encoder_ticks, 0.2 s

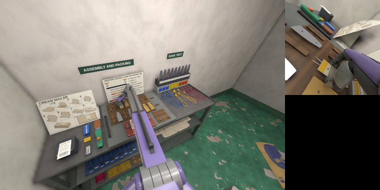R joints 26 83 316 38 -91 -102, 778 -236 833, 1 2 -100, 28 96 2, 38, tips 15 20 122, 24 73 123, 6 73 123, -8 30 70, -17 31 62. Torso joints 626. Base. Camera 21 113 1618, 59 -52 -62, -66 -75 0
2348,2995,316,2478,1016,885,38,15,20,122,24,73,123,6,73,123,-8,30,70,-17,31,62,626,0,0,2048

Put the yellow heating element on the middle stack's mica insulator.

2349,3002,313,2479,1009,888,23,15,26,121,24,71,122,6,70,122,-8,30,69,-16,31,63,626,0,0,2048
